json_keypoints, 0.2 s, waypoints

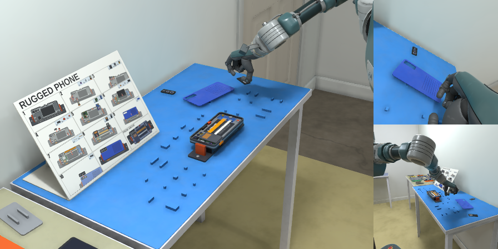R 392 -458 94, 8 -9 -99, 68 -73 12, 17, tips 17 25 106, 17 70 108, 7 43 74, -10 40 66, -21 39 60. Base. Camera 456 1052 799, 7 -86 -50, -100 -6 -3
{"arm": {"points": [382.9, -447.3, 213.5, 379.9, -444.2, 92.2, 404.8, -471.0, 96.5], "thumb": [16.7, 24.5, 105.9], "index": [17.1, 69.6, 107.8], "middle": [6.6, 43.1, 74.0], "ring": [-9.9, 39.9, 66.1], "little": [-21.0, 39.4, 59.5]}, "base": [0.0, 0.0, 0.000]}

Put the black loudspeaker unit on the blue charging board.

{"arm": {"points": [384.0, -473.7, 212.8, 380.4, -468.1, 91.6, 396.3, -501.5, 95.3], "thumb": [16.7, 24.2, 105.9], "index": [17.0, 70.4, 107.9], "middle": [6.6, 43.1, 74.3], "ring": [-9.9, 39.7, 66.2], "little": [-21.4, 39.0, 59.3]}}
